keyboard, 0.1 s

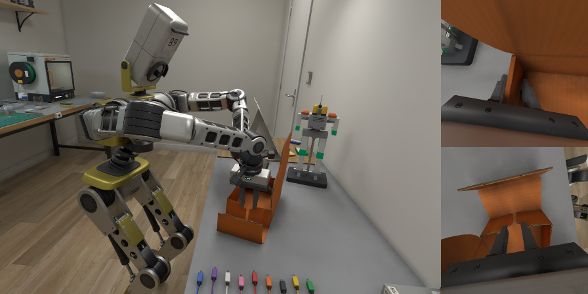R 114 413 680, 7 99 13, -94 2 35, 27. L 230 458 878, 66 75 5, -36 38 -85, 31. Base. Camera 488, 2 33 95, 100 -6 0

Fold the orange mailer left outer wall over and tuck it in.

R> z2 L> a1 f2 s1 k3 j1 z3
